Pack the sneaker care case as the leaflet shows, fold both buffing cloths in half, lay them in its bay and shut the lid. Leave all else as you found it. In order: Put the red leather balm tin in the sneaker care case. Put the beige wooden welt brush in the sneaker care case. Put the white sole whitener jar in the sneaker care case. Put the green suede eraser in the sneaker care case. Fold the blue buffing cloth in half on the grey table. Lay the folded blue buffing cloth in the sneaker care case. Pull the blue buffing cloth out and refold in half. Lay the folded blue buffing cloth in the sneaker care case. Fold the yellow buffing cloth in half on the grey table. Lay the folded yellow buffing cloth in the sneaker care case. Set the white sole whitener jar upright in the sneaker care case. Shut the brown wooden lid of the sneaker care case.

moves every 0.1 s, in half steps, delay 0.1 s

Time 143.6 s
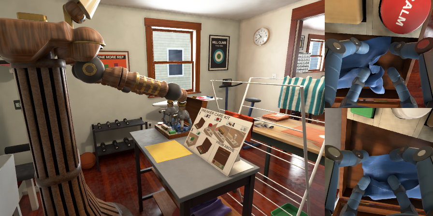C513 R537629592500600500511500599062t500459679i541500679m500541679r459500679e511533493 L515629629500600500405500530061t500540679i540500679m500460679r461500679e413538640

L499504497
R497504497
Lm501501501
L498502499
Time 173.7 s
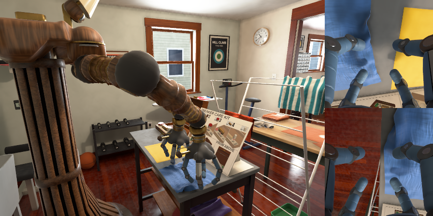C513 R541626418507598484534513593079t500450679i549500679m500549679r451500679e483504356 L515626472492598516406488532079t500549679i549500679m500451679r451500679e463534546

R499516504 L497516501r499500500
R498508499 L497506501
L497500501500500500500
R496498501
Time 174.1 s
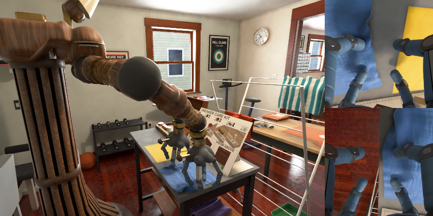C513 R541629418507598484534512593080t500450679i549500679m500550679r450500679e483506357 L515628472493599515406488532080t500550679i549500679m500450679r450500679e462535546

hold
hold
hold
R498502499 L496504499
R499504497 L494510498
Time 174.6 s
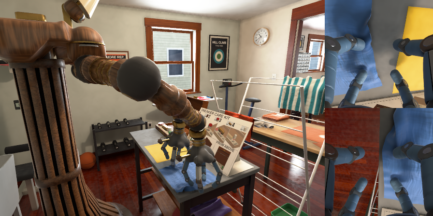C513 R541629418507598484534512593080t500450679i549500679m500550679r450500679e483506357 L515629472493599515406488532080t500550679i549500679m500450679r450500679e462535546

R497508497 L494512498
R496510499 L496510501
L497506501
hold
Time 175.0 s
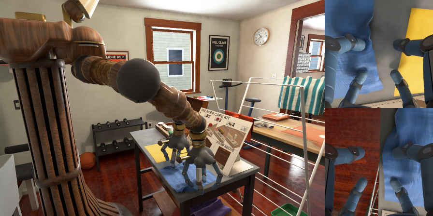C513 R541631418507599485534512593080t500450679i549500678m499549678r450500679e482507357 L515631472493599515406488532080t500550679i549501679m500450679r450500679e462536545

hold
R497504501t500503500i499500501m501499501r503500500 L497504501t500498500i498499500m501502500r503500500
R497504503t500505500i496500501m501496501r505500500 L498506499t500495500i495499500m501504500r505500500
R497506503t500505500 Lr505500500
R497506503t500505500i495501500m502496500r505500500 L498506499t500495500m501504500r505500500
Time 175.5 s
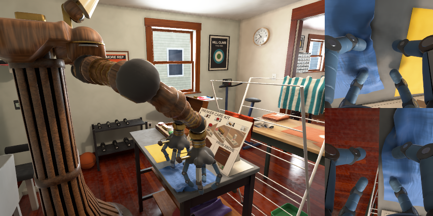C513 R540631419507599485534512593073t500455679i547498679m498547679r454500679e483508357 L515631471493599515406488532073t500546679i547502679m499453678r454500679e462536544

R495506502t500505500i495502500m502495500r505500500 L498506499t500495500i496498500m501504500r505500500
R495508502t500505500i495502500r505500500 L498506499i496498500r505500500
R496508505t500505500i495503500m503495500r505500500 L500506500t500496500i496497500m502504501r505500500
Rt500505500i495503500m503495500r505500500 L500506500t500496501i496497501r505500500
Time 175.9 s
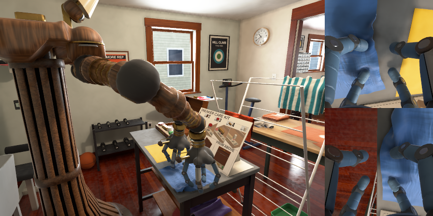C513 R540631419507599485534512593065t500460679i545496679m496545679r459500679e483508357 L515631470493599515406488532066t500541679i544503678m497456678r459500679e462537543

R497508503t500505500i495504500m504495500r505500500 L498506499t500496500i496497501m503504501r505500500
R497508503t500505500i495505500m504495500r505500500 L497506497t500495500i496497500m503504500r505500500
R494508504t500505500i495505500r505500500 Lt500494500i495497500m503505500r505500500
Rt500505500i495505500m504496500r505500500 L498508499t500495500i495496500m503505500r505500500
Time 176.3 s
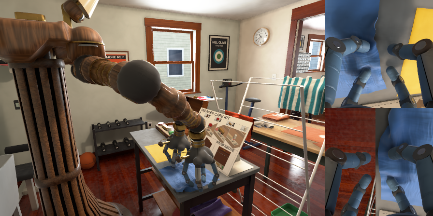C513 R540631420507599485534512593054t500467679i541495678m496540678r465500679e483508357 L516631470493599515406489532055t500534679i540504679m497460679r465500679e462536542

R494508504t500505500i496505500m504496500r505500500 L499508497t500495500i495496500r505500500
Rt500505500i496505501m505496501r505500500 Lt500495500i495496500m504505500r506500500
R494508504t500505500i496505501m505496501r505500500 L496508499t500495500i496496500m504505500r506500500
R494508504t500505500i496505501m505496501r505500500 L496508499t500495500i496497501r506500500
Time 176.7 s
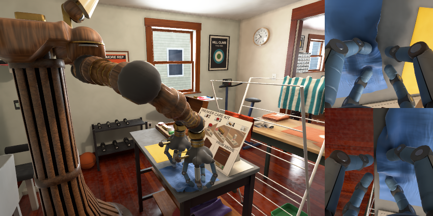C513 R539631421507599485534512593044t500473679i537495679m495537679r471500679e483509357 L516631469493599515406489532045t500528679i535503678m495464679r472500679e462536541

Rt500505500i495505500m505495500r505500500 L497508497t500495500i496497501m505505501r506500500
R496508505t500505500i495506500m505495500r505500500 Lt500495500i496497501r506500500
Rt500505500i495506500m505495500r506500500 L498508499t500495500i496496501m504504501r506500500
R495508502t500505500i496505501m505496501r506500500 L498508499t500495500i495496500m504505500r506500500
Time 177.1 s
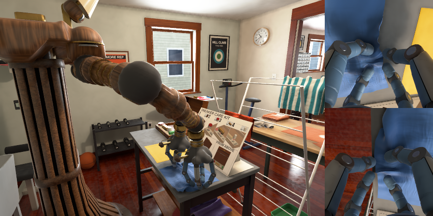C513 R539631422507599485534512593033t500480679i532495678m495532678r477500679e484509358 L517631468493599515406488532034t500522679i531505679m496469679r479500680e462536539

R495508502t500505500i496505501m505496501r506500500 L498510499t500495500i494495500m504505500r506500499
R494508504t500505500i496505501m506496501r506500500 L498510499t500495500i494495500m504506500r507500499
Rt500505499i495505500m506501500r506500499 L496508499t500495500i495496500r506500499
R495510502t500505499i495505500r506500499 L496510499t500494500i495496500m505505500r505500500
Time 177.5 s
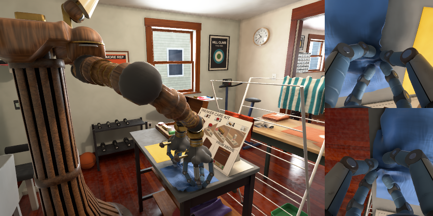C513 R539631423507599485534512593023t500486679i527495678m494528678r484500679e484509358 L517631467493599515406489532023t500515679i524503679m495473679r486500679e461536538

R495510502t500505500r506500499 L494510498t500494500i495497500m505506500r505500500
R497508503i502505501r505500500 L494510498t500494499i495497500r505500500
R498508506t500505500r506500500 L496510499t500493499i495497500m505505500r507501499
R498508506t500506500i503505501r507500499 L496510499t500492499i495497500m505505500r509502501
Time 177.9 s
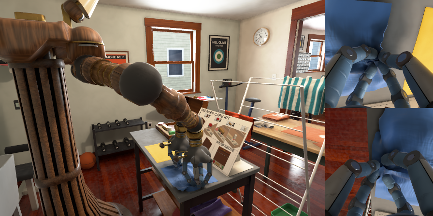C513 R538632423507599484534512593019t500489679i525495678m495528677r487500680e484510358 L517632466493599515406489532015t500512680i520503679m495478679r488498680e461536537

R497508508t500506499r509499500 L496510499t500497498i495497500m505505500r508502500
Rt500508499r510499499e508504507 L496510499i495497500m504505500r503502497
R495510507i501504501m503502501 Li494499499m503506499
Rt500512493i493501497m501494498r513500492 Li494498499m503501499
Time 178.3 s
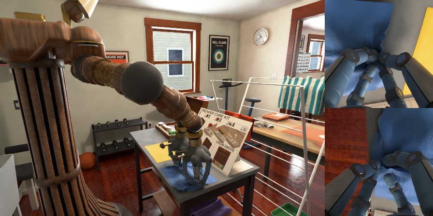C513 R538631423508598484534513593020t500490683i526499678m499530678r490499683e485509359 L518631466493599515406489532010t500511680i515502680m497481680r489499682e461536535

Rt500517490i486501494m501487495r521501488 Li498498499m503502499r506501497
Rt500520488i483501492m501483493r526500484 Lt500493496i492498495m503509496r515501494
Lt500488493i486498491m503515492r522501489
R495512507501498503500t500519491i494500497m500494497r526499486 Lt500486492i482498489m503519490r525500486
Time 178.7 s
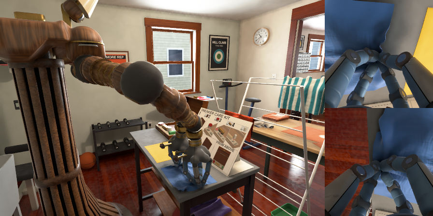C513 R538631423508598483535513593003t500493681i513500673m500516672r491502682e485509359 L518632466493599515406489532008t500510679i512500678m498482679r491500682e461536535

Lm502519489
Rr527498486
Rt500506498i506500506m500508507r508498497
hold
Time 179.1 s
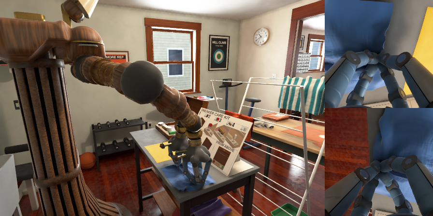C513 R538631423508598483534513593005t500492683i514500674m500516673r491501683e485509359 L518632466493599516406489532007t500509679i510499677m499482679r492499682e461536535

Ri504500505m500506506
Ri498500501m500499501
Ri495500500m501496500
R499510504i495500500m501496500
R499506504i495500500m501496500r507500497 L496504501
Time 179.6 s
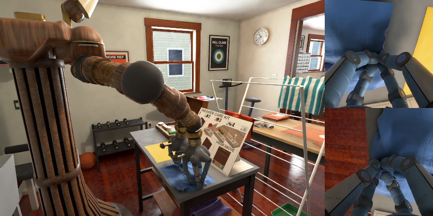C513 R538631423508598483534513593010t500490684i517500679m499520678r491500684e485509359 L518632466493599516406489532007t500509679i510499677m499482679r492499682e461536535

R498500506504500501500i495500500m500496500 L496498501497500501500
R498492506506500502500i494500499m500495500 L496490499496500499500
R497482508i493500499m500495500r507499497 L496480499496500499500
R495466507506500502500i492499500m500493500 L496466499494500498500t500489494i488501493m500516492r521501488
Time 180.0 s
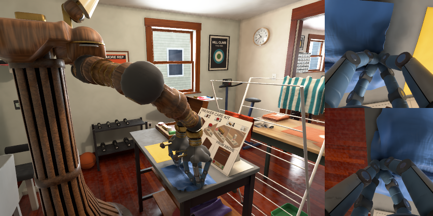C513 R538631424507599486534511593006t500491683i513501680m500517680r490502684e484508358 L518631465494599514406489532006t500509679i510499677m501484678r492499682e462536538

R494456506507500505500i491499501m500492499 L496456499492500497500t500493496i494501497m499509496r515501492e510480519
R495454502507500505500i489499498m501491498 L498454499492500497500i495501497m499507496r513501493e510478519
R497460501506500502500m501489500 L498460499494500498500t500493496m499508496r514501493
R497478501i490499496m501489499 L496478499t500492496i492501496m499510495r516501492
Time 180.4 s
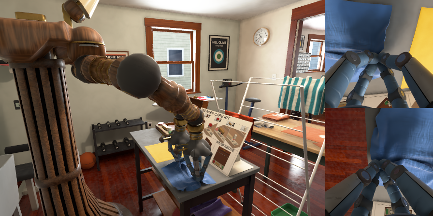C513 R537622425504599490534508594004t500490684i511501684m500514682r490501684e482503356 L518622465496599509406493533006t500510679i511499677m501484678r491499682e463532544

R497494501t500510496m500487496r510499496 Lt500490494i490501494m499512493r518501489
Rt500515492i483499491m500483488r518499491 Lt500489493i488501493m499514492r520501488
R497498501t500521490i475500487m500478484r525500487 L497498501t500488493i487502492m499516491r522501487
Rt500507496i494500496m500495494r507500496 Lt500487492i486502491m499517490r524501486
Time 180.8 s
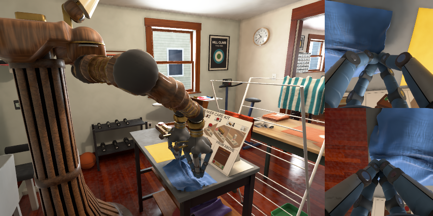C513 R537620425504599491533507594001t500490684i510500684m500511684r490501684e481502355 L518620464496600509406493533006t500509679i510498677m501484678r491499682e464531544

Rt500504495i496500495m500495496r504499495
hold
Rt500504496m499494497
Rt500505497i494500496m499493497r506500496
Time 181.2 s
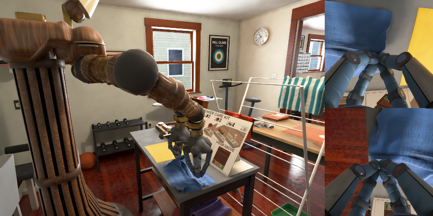C513 R537620425504599491533507594003t500490681i512500682m500512682r488501682e481502355 L518620465496600509406493533005t500509679i510499677m501484678r492499682e464531544

Rt500506497i492500496m499492496r508500496
Rm500492496
hold
Ri493501496
Rt500505497
hold
Rt500505497
Rt500506496i492501495m500492495r508499495
Rr509499495
Ri491501495m500491495
R499498497t500505497i492501496m500492496r508500495 L497502501
R500504489496500499500t500493500i505501499m500505499r495500498 L497512501502500501500
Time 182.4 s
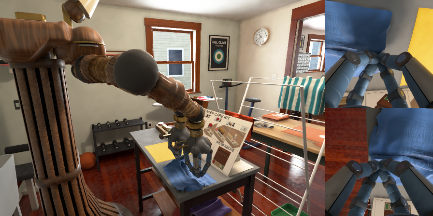C513 R537620425504599491533507594002t500490680i512500681m500511681r489500681e481502355 L518620465496600509406493533005t500509679i510499677m501484678r492499682e464532544

R503510480495502496500t500470503i526501501m499527501r474500500 L495524502506502502500
R504512476495502496500t500465499i538501499m500535500r467500500 L495530502508502503500
R504510476492502497500t500472498i533500499m500533499r467500499 L495530502508502503500
R505508481492502497500t500485497 L495526502506502502500
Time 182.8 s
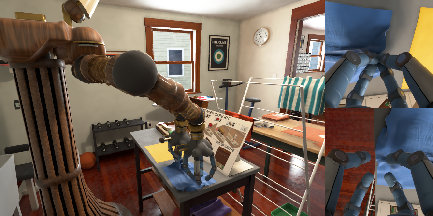C513 R539623420506599486535511593065t500456680i543501680m500541680r460500680e481503355 L518626465493599514406489533005t500509679i510499677m501484678r492499682e462534539

R504506484t500494499 L497520503504502501500
R501504492i502499500m500503500r497500500 L497510503
R499500497499500497500 L497502501
hold
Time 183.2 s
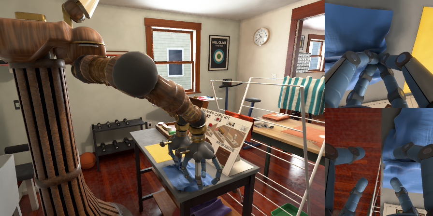C513 R540624418507599485535512593079t500451679i550501679m500549679r451500679e481503355 L518630465493599515407488534005t500509679i510499677m501484678r492499682e462535536

Rt500501500i499500500m500499500
R496498501
hold
R497498501 L496498501
hold
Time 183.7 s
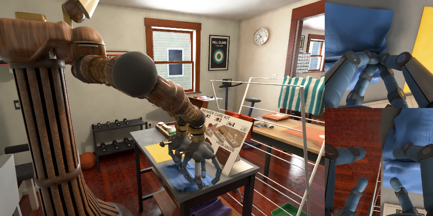C513 R540624417508598484535512593078t500451679i549500679m500549679r451500679e481503355 L518630465493599515407488534005t500509679i510499677m501484678r492499682e462535536

hold
hold
R497500501 Lt500493495i492501494m499511493r517501489
R497502501 L495496502t500514501i512501500m499492499r488501500
R497504501 L494496506t500534502i531501502m499473501r470501500
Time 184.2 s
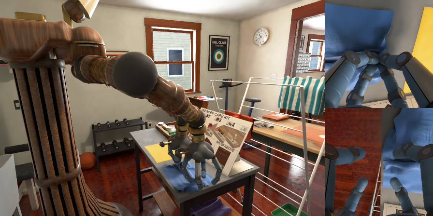C513 R540624418507598484536512593078t500452679i549500679m500549679r451500679e481504355 L517630465493599515407488534009t500512678i512499676m501484677r491500681e462535536

R497504501 L495496509t500535501i536501503m499467502r464500500
R497504501 L493496512t500525499i529501503r468500498
R497504501 L491494514
R497504501 L493494514t500504499i506500500
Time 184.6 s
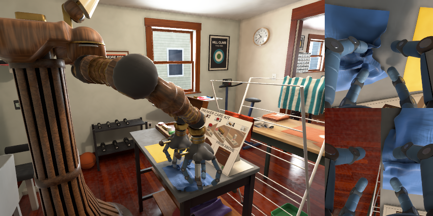C513 R540626418507598484536512593078t500452679i549500679m500549679r451500679e481505355 L517629467493599515407488534073t500546679i545500679m500454679r457500680e462535539

R497504501 L493494514m500499500
R496504501 L493496514502500501500e501494503
R496504501 L491496512
R498502499 L493494508
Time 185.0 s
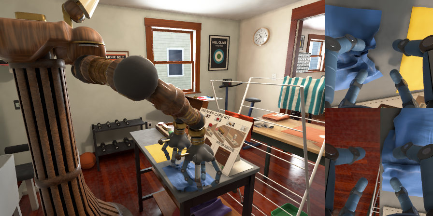C513 R540627418508598484535512593078t500452679i549500679m500549679r451500679e481506355 L515628470493598516407488534078t500549679i549500679m500451679r451500679e462535543

R498502499 L495496507
hold
hold
R497498501
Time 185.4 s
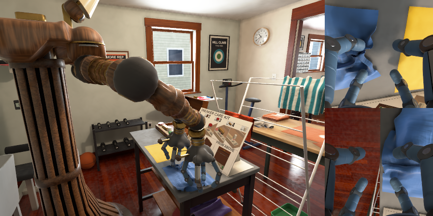C513 R540628418508598484535512593078t500452679i549500679m500549679r451500679e481506355 L515628471493598516407487534078t500549679i549500679m500451679r451500679e462535544

hold
R497496503502500501500t500503500i497500500m500497500r503500500 L498496499498500499500t500498500i497500500m500503500r503500500
R495488509508502503500i496500499m500495499r504500499 L501488492494500498500i496500499m500505499r504500499
R490478516512502507500t500506498i490500497m500489497r510500497 L506480483489500494500t500494498i490500497m500510497r510500497
R488472521518502509500t500501500i498500500m500498500r502500500e485490488 L510474472482500491500t500499500i498500500m500502500r502500500
R487472525524504511500i501500501m500502501r499500501 L514472467476500489500t500495499i494500498m500507498r507500498
